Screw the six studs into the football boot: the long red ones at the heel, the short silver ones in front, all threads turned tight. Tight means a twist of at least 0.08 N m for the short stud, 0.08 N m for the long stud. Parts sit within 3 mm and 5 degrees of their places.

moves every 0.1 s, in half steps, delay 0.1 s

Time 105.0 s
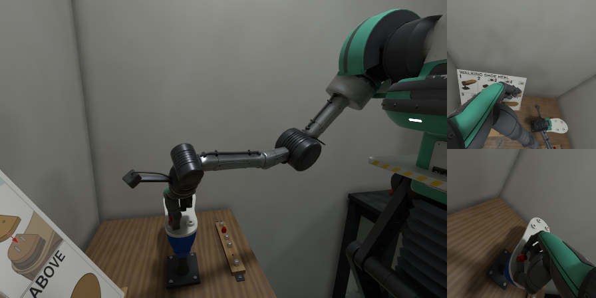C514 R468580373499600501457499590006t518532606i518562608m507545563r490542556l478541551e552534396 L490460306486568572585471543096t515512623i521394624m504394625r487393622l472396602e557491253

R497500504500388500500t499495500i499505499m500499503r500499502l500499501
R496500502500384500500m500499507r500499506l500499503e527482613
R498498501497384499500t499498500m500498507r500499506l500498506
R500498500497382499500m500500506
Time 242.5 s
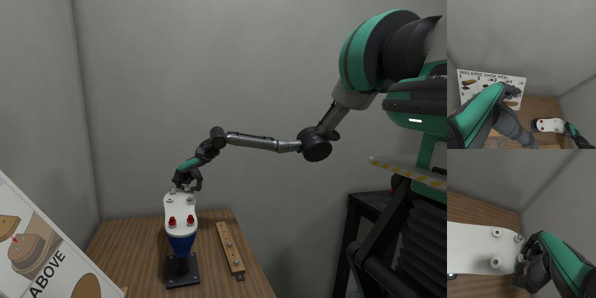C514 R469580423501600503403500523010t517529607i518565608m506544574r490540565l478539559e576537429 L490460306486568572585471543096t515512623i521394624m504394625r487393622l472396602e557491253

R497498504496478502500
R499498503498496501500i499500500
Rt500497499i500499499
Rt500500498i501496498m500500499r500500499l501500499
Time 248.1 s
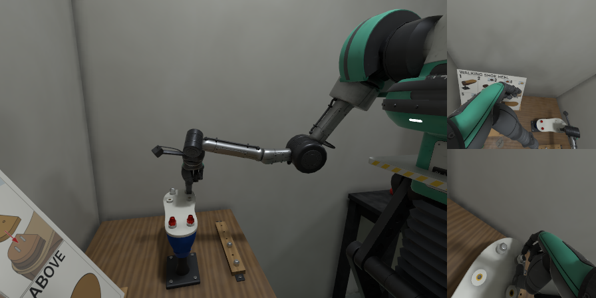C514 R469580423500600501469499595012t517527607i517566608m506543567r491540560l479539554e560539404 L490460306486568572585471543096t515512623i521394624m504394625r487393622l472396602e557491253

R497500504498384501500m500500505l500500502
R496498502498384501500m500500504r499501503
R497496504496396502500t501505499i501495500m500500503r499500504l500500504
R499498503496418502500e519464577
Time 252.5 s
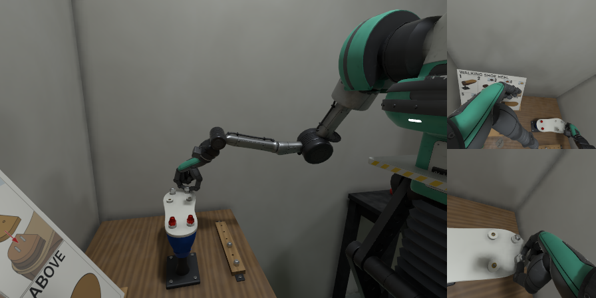C514 R469580424500600500411500546005t518532606i518561607m507544572r490540564l479539557e576538427 L490460306486568572585471543096t515512623i521394624m504394625r487393622l472396602e557491253

R502498495502614499500m500500497r500500497l501501498
R500498496502614499500m500500497r500500497l500500498
R498500496502614499500t500506497m500500497r500500497l500500498
R496500497502616499500m500500497l500500498
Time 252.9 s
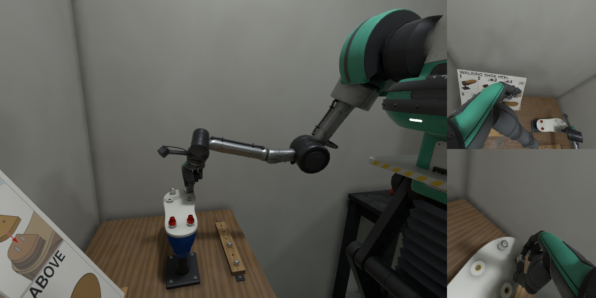C514 R470580423499600500475500597005t518532606i518560607m507544569r490540560l479539554e564540408 L490460306486568572585471543096t515512623i521394624m504394625r487393622l472396602e557491253

R496500497502616499500m500500497r500501497l500501498
R495500498502602499500
R496498500501582497500m500500497l500501499
R496498502499554498500t501503499i501496499m500500499
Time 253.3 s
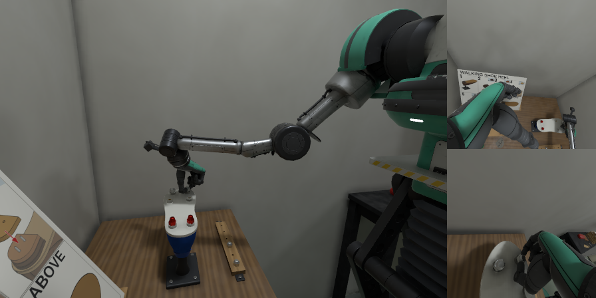C514 R470580423499600501551499586005t517533606i518561608m507544565r491541557l479540552e544528395 L490460305486568572585471543096t515512623i521394624m504394625r487393622l472396602e557491253

R496498502500524500500t501500500i500499500m500500501r500499501l500499501
R497498504500492500500t501499500i500501500l500499501
R499500503500462500500t501497500i500501499
R500500504498432501500i500502499e565566516
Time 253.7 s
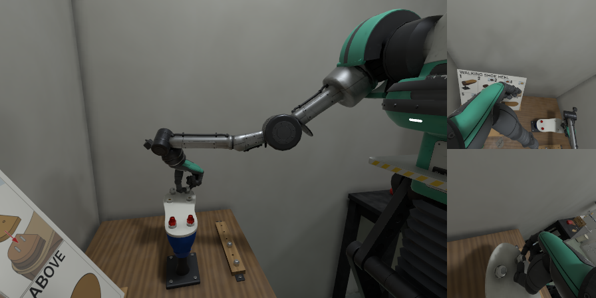C514 R469580423499600501559499581006t517532606i518562608m507544566r491540558l478540553e538521394 L490460306486568572585471543096t515512623i521394624m504394625r487393622l472396602e557491253

R502500504498404501500t500496500i500503500
R503500501500388500500i499503500
R503500501500384500500i499503500m500500501r500500501
R501500502500384500500m500500502l501500501e592534578
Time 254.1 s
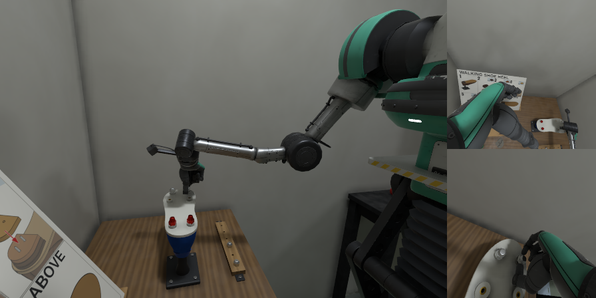C514 R469580423500600501490499599012t517528606i517565608m507544566r491540558l478540553e555536400 L490460306486568572585471543096t515512623i521394624m504394625r487393622l472396602e557491253

R499500503498384501500i500501500m500499505r500500503l501500504
R499500503498384501500m500500505l500499503
R497498504498384501500m500500505r500500503l500499503e556482602
R497498504498396501500t500505500i500495500m499500504r499501505l500500504
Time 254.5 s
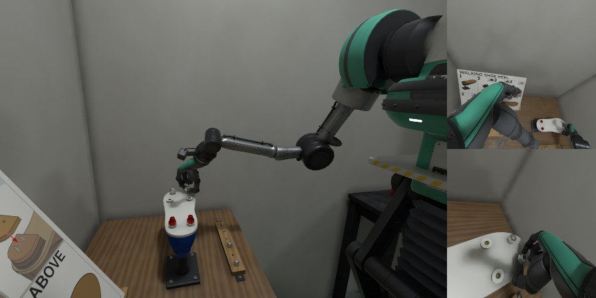C514 R469580423501600502417500556012t517527606i517566608m507544571r491539561l479539556e573540418 L490460306486568572585471543096t515512623i521394624m504394625r487393622l472396602e557491253

R497498504496418502500
R498496505496448502500
R498496505496478502500i500501500r500500501
R499498503t500501500i500501500
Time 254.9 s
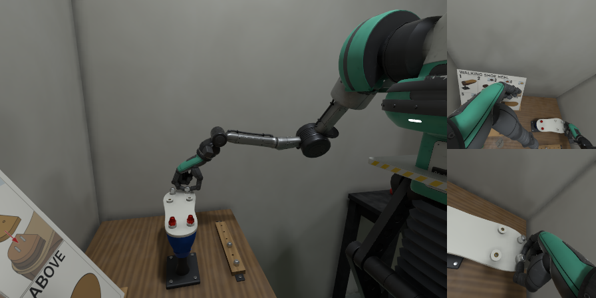C514 R469580423500600502400500507006t517532606i518563608m506543574r490540566l479539560e577534433 L490460306486568572585471543096t515512623i521394624m504394625r487393622l472396602e557491253

R500500500498500501500t500499500i500499500
Rt501500499i501496499m500500499r500500499l500500499
R499500503t501503498i501493497m500500497r500500497l500500497
Rt501507497i502491496l501500497
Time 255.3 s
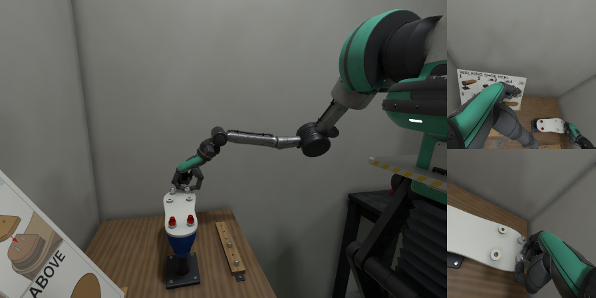C514 R469580423500600501400500506006t518532606i518562608m506543574r490540565l479539559e577534434 L490460306486568572585471543096t515512623i521394624m504394625r487393622l472396602e557491253

R500500500500514500500m501500497r500500497
R502500499500540500500i501492497m501500497r500500497l501501498
R504500498500570500500m500500497l500500498
R504500498502596499500m500500497r500500497l500500498
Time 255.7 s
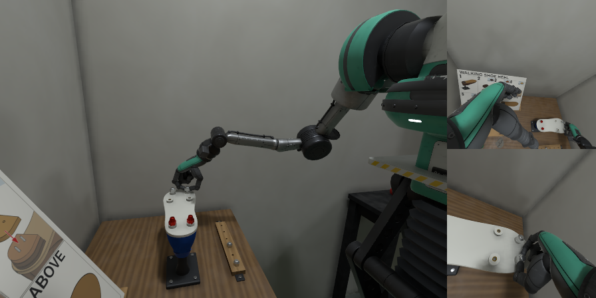C514 R469580423500600500403500526004t518533606i518561608m507543569r490540562l479540556e577536431 L490460306486568572585471543096t515512623i521394624m504394625r487393622l472396602e557491253

R501500497502612499500m500500497r500500497l500500498
R501502497502616499500
R501500497502618499500m500500497r500501497l500501498e422490413
R499500498502618499500
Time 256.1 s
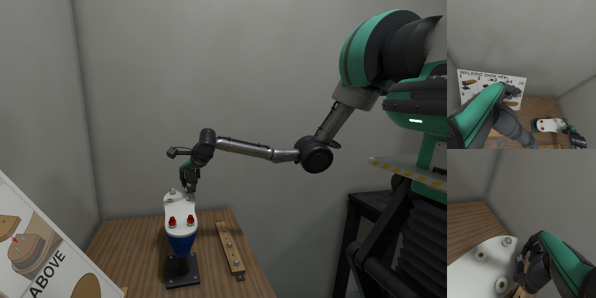C514 R469580423499600500452499588004t518533606i518561608m507543566r490540559l479540554e569541412 L490460306486568572585471543096t515512623i521394624m504394625r487393622l472396602e557491253

R499500498502618499500
R497500499500618500500t500507497m500501498r500501499l500501498
R496500497500604500500
R497500499501584497500
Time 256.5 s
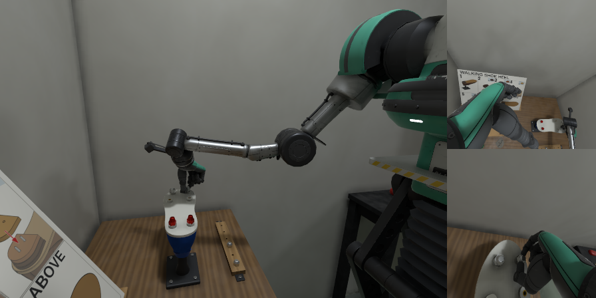C514 R469580423499600501536500593004t517533606i518561608m507544563r490541557l478541552e549532397 L490460305486568572585471543096t515512623i521394624m504394625r487393622l472396602e557491253

R497500499499556498500t501503498i501496498l500500501
R498500501500524500500t501500500i500499500m500499501r500499500
R498500501500492500500t500499500i500501500
R499500503500462500500t500497501i500501500
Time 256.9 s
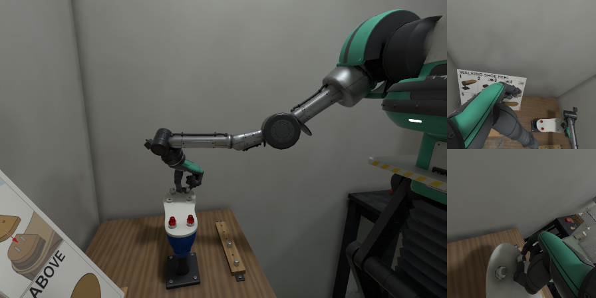C514 R469580423499600501564499577005t517533606i518561608m507544563r490541557l478541552e537521394 L490460306486568572585471543096t515512623i521394624m504394625r487393622l472396602e557491253

R502500504498434501500t500497500i500502499
R501500502500408500500t500496500i500503499
R501500502500392500500t500496500i500504500e597568552
R504500503500388500500t500498500i499503500m500500502r500500502l500499501e596552579
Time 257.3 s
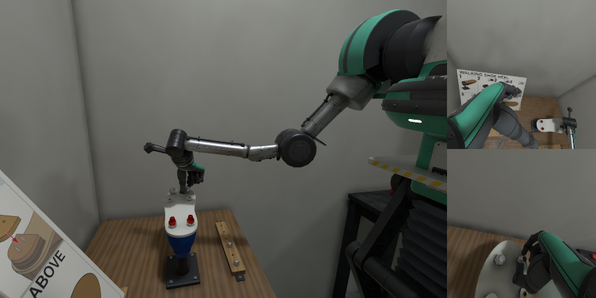C514 R469580423499600501513499599010t517529606i518564607m507543564r490541557l478541552e549532396 L490460306486568572585471543096t515512623i521394624m504394625r487393622l472396602e557491253

R504500503500386500500m500500506r500500504
R501500502498386501500m500500506r500500507l501498503
R497500504498386501500m500500506l501498504e570500593
R497498504498388501500m500500505r500500504l501499506
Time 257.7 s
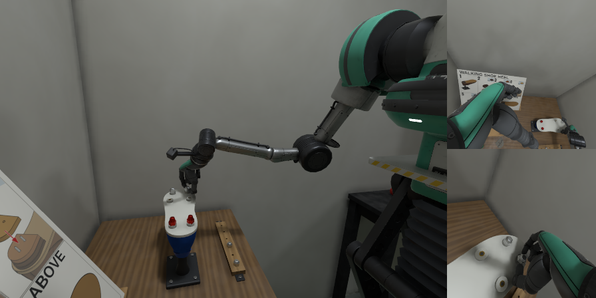C514 R469580423500600501434499575012t517527606i517566608m507543569r490540562l478540554e569540413 L490460306486568572585471543096t515512623i521394624m504394625r487393622l472396602e557491253

R497498504498398501500t500501500i500499500r500500503
R497498504498418501500t500504499i500496499m500500501r500500501l500501502
R497498504496448502500t500505500i500495500m500501501r500500502l500500501
hold
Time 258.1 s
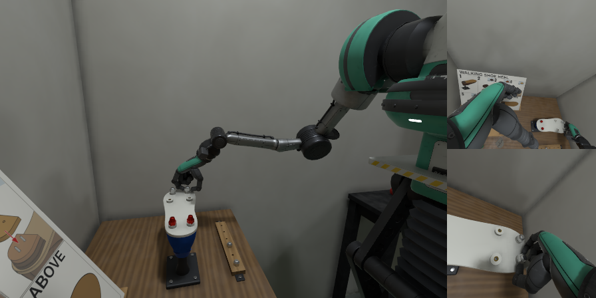C514 R469580423500600502401500516009t517529606i518564607m507543573r490540565l479539559e577536431 L490460306486568572585471543096t515512623i521394624m504394625r487393622l472396602e557491253

Ri500496501
Rt500502500i500501500
R501498502500514500500t500498499i500499499
R501500502500538500500t501501499i501496498m500500499r500500498l500500499
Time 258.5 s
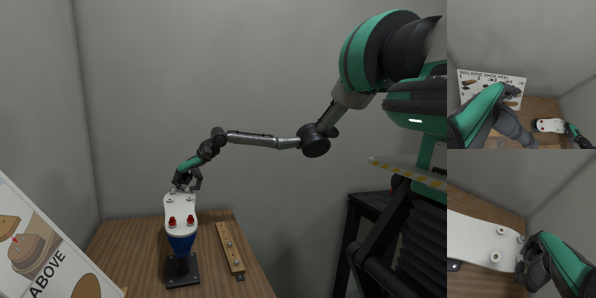C514 R469580423500600501401500513006t517532606i518562608m507544574r490540566l479539559e577534433 L490460306486568572585471543096t515512623i521394624m504394625r487393622l472396602e557491253

R501500502500566500500t501504498i502493497m500500497r500500497l501500497
R502500499500592500500t501506498i502492497
R501500497502610499500t500506498i501492497m500500497r500500497l501501497e454520411
R500498496502614499500t500507497m500500497r499500497l501501497
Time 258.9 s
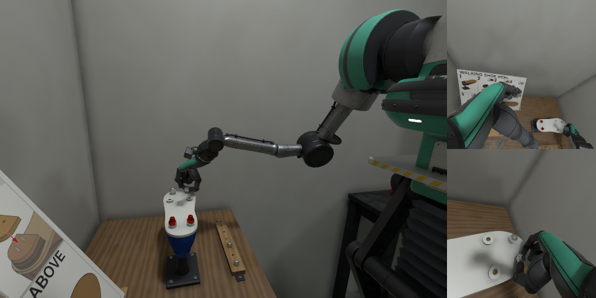C514 R469580424500600500422500563005t518532606i519561607m507544571r491540564l479539557e575539422 L490460306486568572585471543096t515512623i521394624m504394625r487393622l472396602e557491253

R500498496502614499500m500500497
R498500496502614499500m500500497r500500497l500500498
R498500496502616499500m500500497l500500498
R497500499502616499500m500500497r500501497l500500498
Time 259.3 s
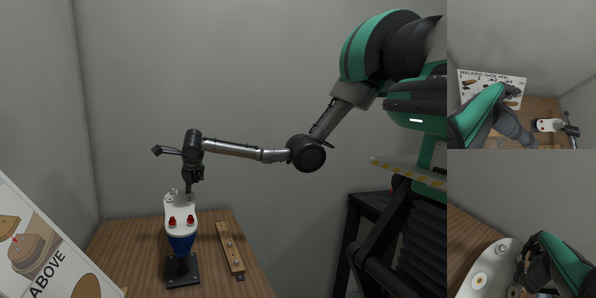C514 R470580423499600500496500600005t517532606i518560608m507544568r490540560l479540554e559538404 L490460306486568572585471543096t515512623i521394624m504394625r487393622l472396602e557491253

R497500499501602497500
R496500500501582497500m500500497r500501498l500501498
R496498500500554500500t501503498i501496498m500500499r500500499l500501500
Rt501500500i500499500m500500501r500499501l500500501
